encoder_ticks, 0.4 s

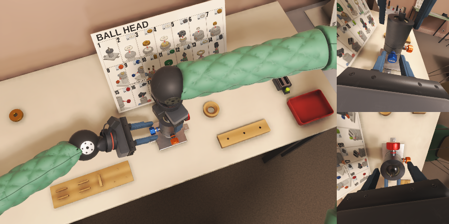R joints 118 29 -102 119 112 -81 157, 589 17 154, 0 0 -100, -95 -32 0, 76. L joints 98 64 -106 132 140 -20 122, 584 77 84, 8 -94 -35, -100 -8 0, 37. Torso joints 463. Camera 295 99 950, 36 -10 -93, -26 -97 0
3387,2382,892,3406,3319,1129,3833,76,3161,2775,847,3549,3642,1816,3434,37,463

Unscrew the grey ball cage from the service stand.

3386,2383,892,3406,3319,1129,3832,48,3159,2774,848,3550,3642,1817,3434,17,463
